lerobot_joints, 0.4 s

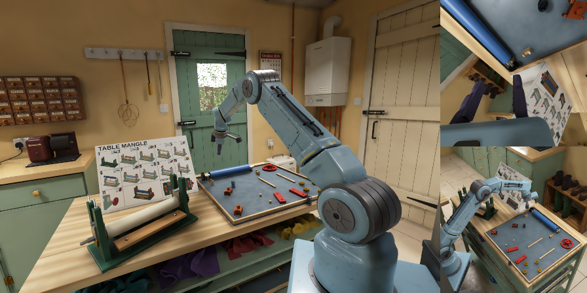R joints 39 44 -4 70 -11 58 -81, 572 -444 1045, 22 -18 -96, -34 90 -25, 51. Torso joints 552. Base. Camera 144 460 1291, 41 -89 -21, -91 -41 -6
{"j1.pos": 39.1, "j2.pos": 44.4, "j3.pos": -3.6, "j4.pos": 69.8, "j5.pos": -11.1, "j6.pos": 57.6, "j7.pos": -80.9, "grip.pos": 71, "t1.pos": 551.9, "forward.pos": 0.0, "left.pos": 0.0, "turn_left.pos": 0.0}

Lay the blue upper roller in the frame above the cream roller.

{"j1.pos": 48.8, "j2.pos": 55.5, "j3.pos": 2.2, "j4.pos": 48.6, "j5.pos": -19.9, "j6.pos": 70.6, "j7.pos": -113.0, "grip.pos": 71, "t1.pos": 551.9, "forward.pos": 0.0, "left.pos": 0.0, "turn_left.pos": 0.0}
